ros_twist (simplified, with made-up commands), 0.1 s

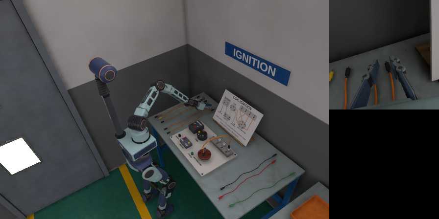R 796 6 56, 81 -16 -56, -19 -98 0, 33. Base. Camera -427 -1193 1518, 39 66 -65, 79 -60 -14

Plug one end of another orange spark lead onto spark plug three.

twist: {linear: {x: 0.003, y: -0.015, z: -0.064}, angular: {x: 0.00, y: -0.01, z: 0.14}}
gripper: {position: 0.033}
cmd_vel: {linear: {x: 0.000, y: 0.000}, angular: {z: 0.00}}
